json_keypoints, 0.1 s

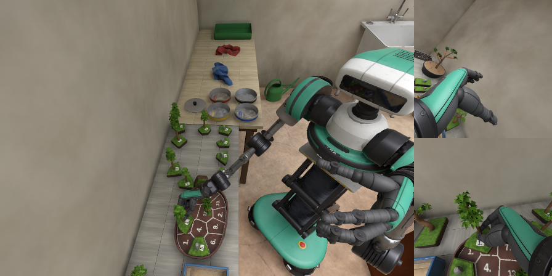R 689 -195 143, 61 34 -72, 49 -87 0, 0, tips 16 37 125, 16 57 125, 7 45 63, -10 43 56, -22 42 51. L 524 131 681, 61 -79 -2, -79 -60 -13, 96, tips 15 12 123, 21 -106 124, 4 -106 125, -13 -107 122, -28 -104 102. Base. Camera 763 171 1001, -34 -58 -74, -83 56 -5
{"right": {"points": [615.7, -236.3, 229.1, 683.8, -186.5, 143.1, 693.7, -203.9, 143.2], "thumb": [16.1, 36.8, 124.8], "index": [16.0, 57.2, 125.5], "middle": [6.8, 44.5, 63.0], "ring": [-10.0, 43.2, 55.8], "little": [-21.9, 41.7, 51.1]}, "left": {"points": [450.9, 225.6, 683.9, 478.6, 95.7, 673.3, 569.8, 165.6, 688.8], "thumb": [15.1, 12.0, 123.1], "index": [21.1, -105.6, 124.2], "middle": [4.0, -106.2, 125.3], "ring": [-12.6, -106.9, 121.5], "little": [-28.1, -104.4, 102.2]}, "base": [0.0, 0.0, 0.000]}

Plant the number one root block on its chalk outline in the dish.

{"right": {"points": [637.7, -205.5, 209.0, 706.5, -156.6, 123.1, 716.1, -174.2, 123.1], "thumb": [17.1, 48.8, 120.8], "index": [18.0, 45.2, 121.3], "middle": [6.7, 44.5, 62.8], "ring": [-10.3, 42.6, 55.9], "little": [-21.4, 41.3, 51.2]}, "left": {"points": [450.7, 225.5, 684.0, 478.3, 95.5, 673.5, 569.5, 165.4, 689.0]}, "base": [0.0, 0.1, 0.000]}
